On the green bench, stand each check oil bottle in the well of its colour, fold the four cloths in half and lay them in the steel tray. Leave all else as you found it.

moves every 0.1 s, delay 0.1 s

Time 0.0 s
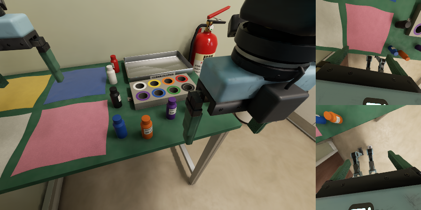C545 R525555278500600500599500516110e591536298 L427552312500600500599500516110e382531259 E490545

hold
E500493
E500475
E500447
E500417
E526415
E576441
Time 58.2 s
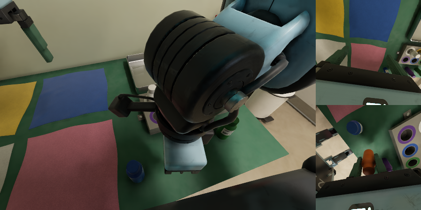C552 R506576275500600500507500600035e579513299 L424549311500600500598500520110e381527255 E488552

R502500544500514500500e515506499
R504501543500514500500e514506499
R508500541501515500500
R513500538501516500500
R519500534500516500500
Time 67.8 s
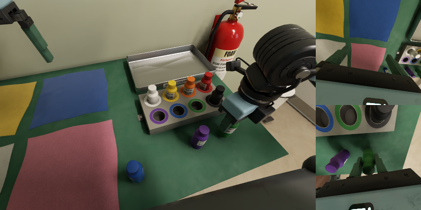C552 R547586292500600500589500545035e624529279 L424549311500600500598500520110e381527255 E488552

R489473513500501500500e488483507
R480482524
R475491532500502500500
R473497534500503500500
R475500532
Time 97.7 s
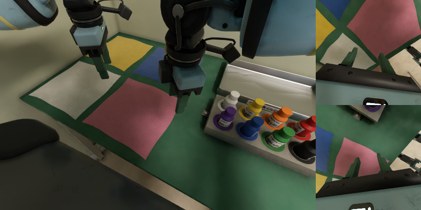C552 R508577302500600500510500401050e569506256 L460571329500600500503500400063e388535308 E525552

R489510503500517500500 L499515497500514500500
R489510503500516500500 L499515497500514500500e497503499
R489510502500516500500 L499514497500515500500e497502498
R489510502500517500500 L499514496500515500495
R489510502500517500500 L499515496500515500500
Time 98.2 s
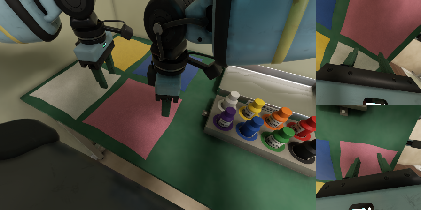C552 R502582303500600499479500402050e562507259 L460579328500600500475500403053e386538307 E525552

R490509502500515500500e495511506 L500514497500514500500
R494506501500509500500e503518508 L500509498500508500500
Re508520507 L500503500
Re510521506
R501501500500500500500e510522506
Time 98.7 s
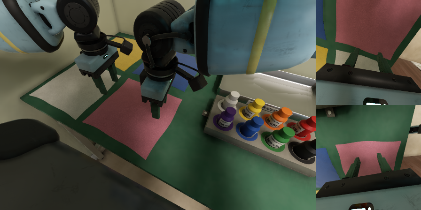C552 R499585304500600500465500406050e563516262 L460583327500600500463500407053e385539307 E525552

R499502501500503500500e507523506 L500502499501502500500
R496505501500508500500e500516505 L500507498500507500500
R493507501500511500500e494509504 L499510498500510500497
R493506501500510500500 L499508499500509500500
R496504501500506500500 L499506498500506500500
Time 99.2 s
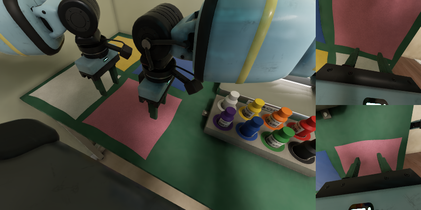C552 R497587304500600500452500412050e563523264 L459587326500600500452500412050e385540306 E525552

R498502501500503500500 L500504499500503500500
R498501500500502500500
hold
R500500500
hold
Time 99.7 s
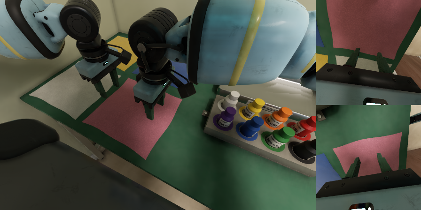C552 R496588304500600500449500414050e562523265 L459588326500600500450500413050e385541306 E525552

hold
L500500500500501500500
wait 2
R501506501 L501506500
R502513501 L502513501
R502519502500501500500 L502519502
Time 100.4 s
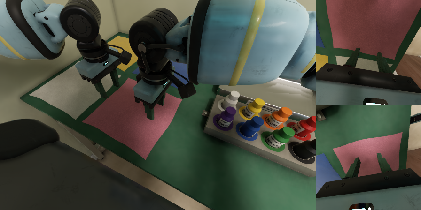C552 R496589305500600500449500414050e563525265 L460590326500600500449500414050e385542307 E525552

R503521502 L503520502
R502518501 L502518501
R501514500 L501514501
R500510500 L500509500
R500506500 L500506500
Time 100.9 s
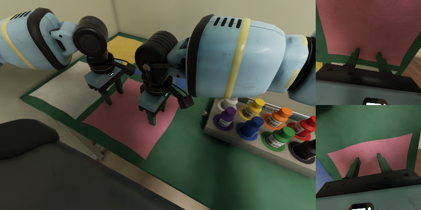C552 R497599305500600500449500414050e563529266 L461599327500600500449500414050e386545307 E525552

R500503500 L500504500
R500502500
L500501500
hold
hold
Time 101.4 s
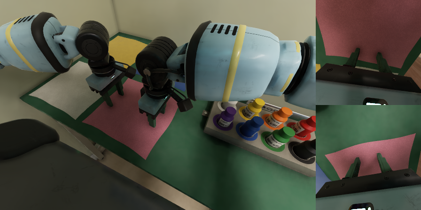C552 R497600305500600500449500414050e563530266 L461600327500600500449500414050e386545307 E525552

hold
R500503500 L500502500
R500507500 L500505500
R500508500 L500506500
R501506500 L500504500
hold
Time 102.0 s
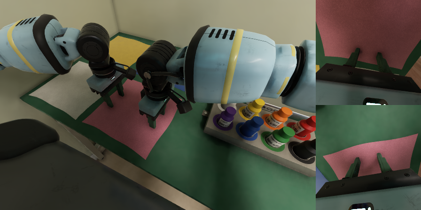C552 R497602305500600500449500414050e563531266 L461601327500600500449500414050e386546307 E525552

L500505500
hold
hold
R500504500499500500494 L500504500500500500494
R501504500499500500490 L500503500500500500490
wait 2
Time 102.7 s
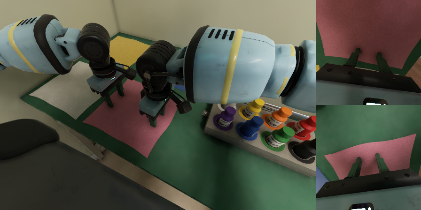C552 R497602306500600500449500414041e563531266 L461601327500600500449500414050e386546307 E525552

R500503499
hold
hold
R500503499500500500493 L500503500500500500493
hold
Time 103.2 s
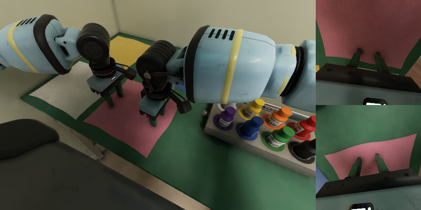C552 R497602306500600500449500414041e563531266 L461601327500600500449500414035e386546307 E525552

hold
L500503501
R501503501499500500495 L500503501500500500495
hold
hold
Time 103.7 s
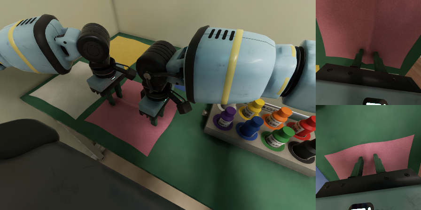C552 R497602306500600500449500414029e563531266 L461601327500600500449500414031e386546307 E525552

R500504500500500500495 L500503501500500500494
hold
R500503499499500500494 L500503500500500500494
hold
hold
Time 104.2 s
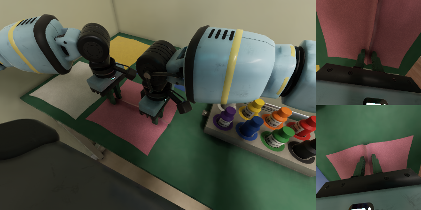C552 R497602306500600500449500414020e563531266 L461601327500600500449500414020e386546307 E525552

R500503499500500500494 L500503500500500500494
hold
hold
R500503500499500500494 L500503501500500500494
hold
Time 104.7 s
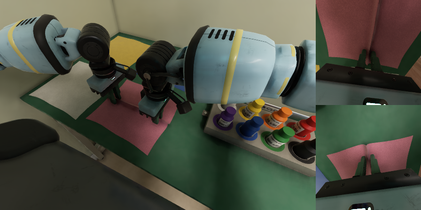C552 R497602305500600500449500414007e563531266 L461601327500600500449500414009e386546307 E525552

hold
R501503500500500500495 L500503501500500500495
hold
hold
hold
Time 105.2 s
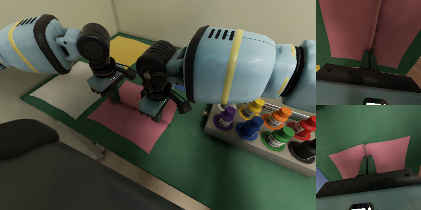C552 R497602306500600501449500414002e563531266 L461601327500600500449500414002e386546307 E525552

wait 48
R500501500 L499501500
R500498500 L499498500
R500494500 L500494500
R501489499 L500489499
R501487499 L500487499e500492500
R500485500 L500486500
R500483500 L500484501
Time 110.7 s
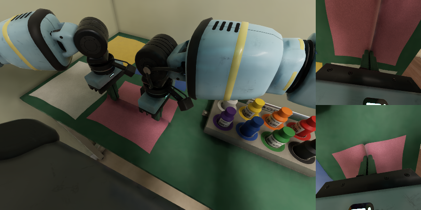C552 R497596305500600500449500414002e563528266 L461596327500600500449500414002e386543307 E525552

R500481500 L500481501
R500478500 L500478500
R500476500 L500476500
R500475500 L500476500
R500476500 L500476500
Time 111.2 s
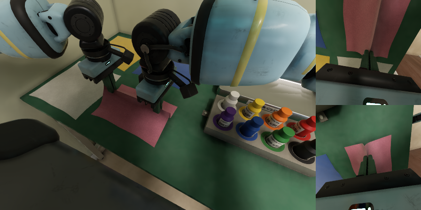C552 R497584305500600500449500414002e563522264 L461584327500600500449500414002e386540308 E525552

R500476500 L500475500
R501476500 L501475501
R504475502501499499500e500493498 L504476503501500499500e504489502
R506477504502499499500e500484494 L506477505502500498500e503488503
R508480506503500498500e500482493 L507480506503500498500
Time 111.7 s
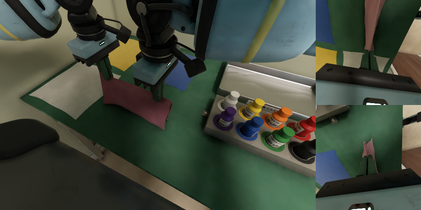C552 R498572306501600501449501414002e563516262 L462572328501600502449502414002e388535308 E525552

R509482507504501497500 L508483507504500498500
R507487506503500498500 L507487506504500498500
R505490504503500499500 L505490505503500499500
R503494502502500499500 L503494503
R502497501 L502497501501500499500
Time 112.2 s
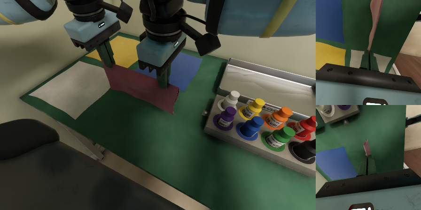C552 R502564309504600507449508414002e563511260 L465564331504600507449508414002e391532310 E525552

R501499501
hold
hold
hold
hold
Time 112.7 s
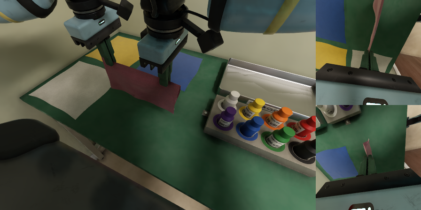C552 R502564309504600507449509414002e563511260 L466563331505600508449509414002e391532309 E525552

hold
L500500501
hold
hold
hold
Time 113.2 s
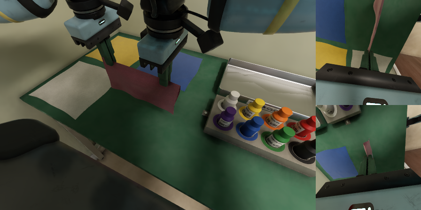C552 R502564309504600507449509414002e563511260 L466564331505600508449509414002e391532309 E525552

hold
hold
hold
hold
hold
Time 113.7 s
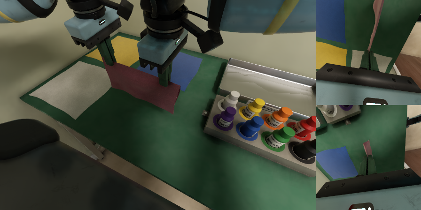C552 R502564309504600507449509414002e563511260 L466564331505600508449509414002e391532309 E525552

hold
hold
hold
B505501499
B517502498
B532504496
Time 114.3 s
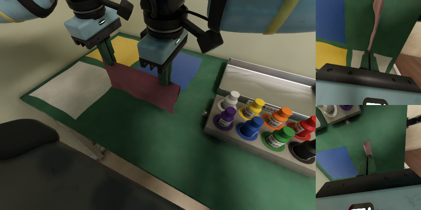C552 R502564309504600508449509414002e564511262 L466563331505600508449509414002e392532312 E525552

B545506494
B554507492
B558507492
B556507492
B550506493
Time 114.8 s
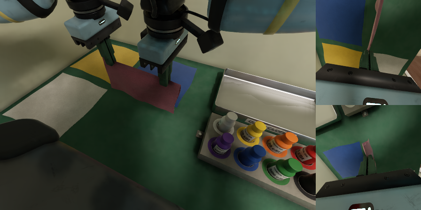C552 R502564309504600507449508414002e564511262 L466564331505600508449509414002e392532312 E525552

B541505494
B528504496
B513502498
hold
hold
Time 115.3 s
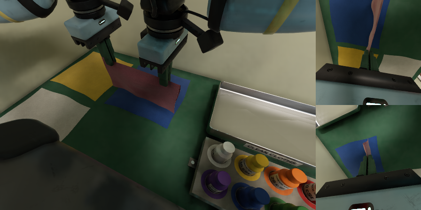C552 R502564309504600507449508414002e563511259 L466564331505600507449509414002e391532308 E525552

hold
hold
hold
hold
hold
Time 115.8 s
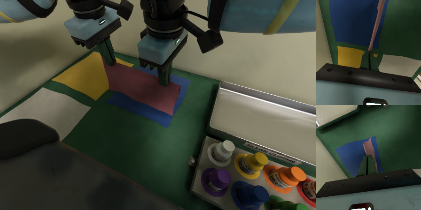C552 R502564309504600507449508414002e563511260 L466564331505600508449509414002e391532309 E525552

hold
E486500
E459498
E424496
E396495
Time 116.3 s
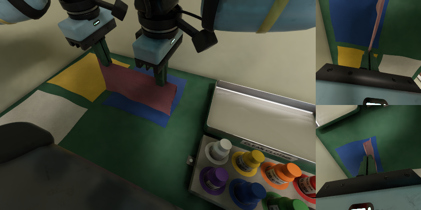C552 R491564309503600508462509408002e558511269 L452564325504600508461509408002e380532294 E517552

E384494
E391494
E417496
hold
hold
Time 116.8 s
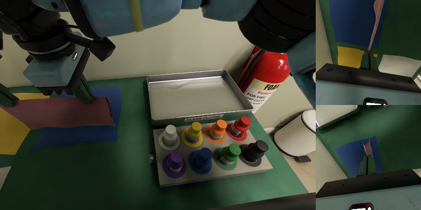C550 R453565295499600508510509401002e531511292 L410564291499600509510509401002e363533230 E489550

hold
hold
hold
hold
hold
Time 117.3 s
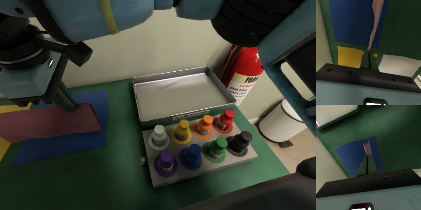C550 R450565293499600508514509401002e528512293 L408564287499600509514509401002e363533224 E486550

hold
hold
hold
hold
hold
B499499497
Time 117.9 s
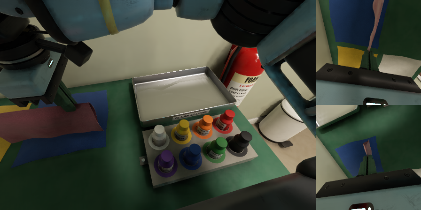C550 R450565293499600508514509401002e528512293 L408564287499600509514509401002e363533224 E486550

B499495486
B498490470
B497487458
B497486457
B498490469
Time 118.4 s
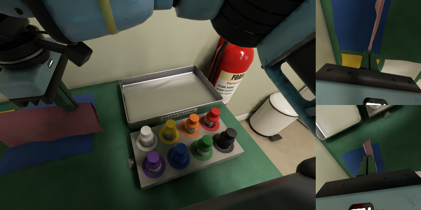C550 R450565293499600508514509401002e530511293 L408564287499600509514509401002e364533226 E486550

hold
hold
hold
hold
hold
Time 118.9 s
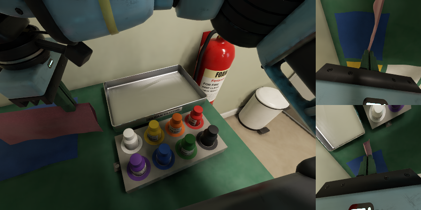C550 R450565293499600508514509401002e528512293 L408564287499600509514509401002e363533224 E486550

hold
hold
hold
hold
R501498506501499500500 L502498505501499500500
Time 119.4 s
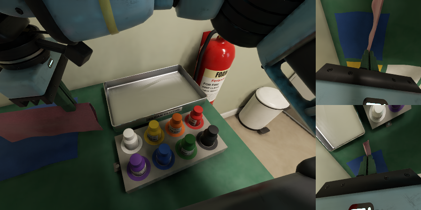C550 R450565293499600508514509401002e528512293 L408564287499600509514509401002e363533224 E486550

R503496513501498500500 L503496510501498500500
R505494521502497500500 L505493517502497501500
R506492527502497501500 L506492522502497501500
R508490532503496501500 L507490526503496501500
R509490535504496501500 L509490528503495501500
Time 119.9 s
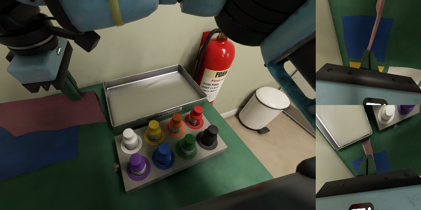C550 R452562303497599511519511402002e531512295 L410561295498599512518512402002e366530232 E486550

R511491535504495500500 L511490528504495501500
R514492536504495500500 L513491528504495501500
R517494534503496501500 L517493527503496501500e516491522
R521496532503498501500 L520495527503497501500e519490524
R525498530503498500500 L524497526502497501500e520493524
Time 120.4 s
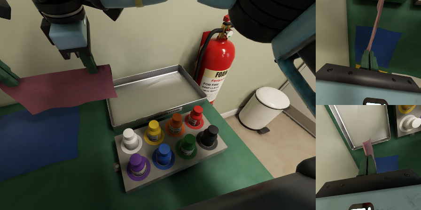C550 R460557323494598518527518405002e539512298 L419556312496598517527518405002e375526245 E486550

R527499528502498500500 L526499525502498501500e523494526
R528500527502498500500 L527500524502498502500e524495525
R529501526502498500500 L527500524503498501500e522496521
R529501526502499500500 L527501523503498501500e524496521
R528501526502499501500 L527501523502498501500e527496522
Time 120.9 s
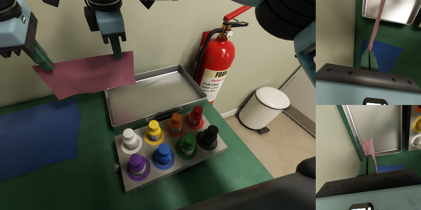C550 R473557336493598520530521407002e551513302 L433556324494598521530522407002e388524258 E486550

R529501527502498500500 L527501523502498501500e527497520
R529500527502498500500 L527501524502498501500e529496519
R529502526502499500500 L527502523502498501500
R530503525503499500500 L528502523502498501500
R531505524502499500500 L529504522502498501500
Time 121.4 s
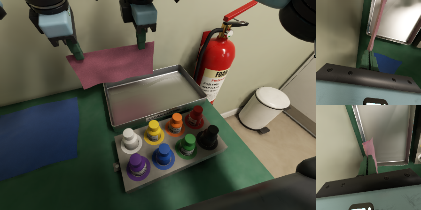C550 R489557351491597524533526409002e563516303 L450557337492597524533525409002e404522268 E486550

R531506523501499500500 L528506521501498501500
R529507521500499500500 L526507518
R526508518e515503500 L523508516
R520506513 L518506512
R515503510 L512504509
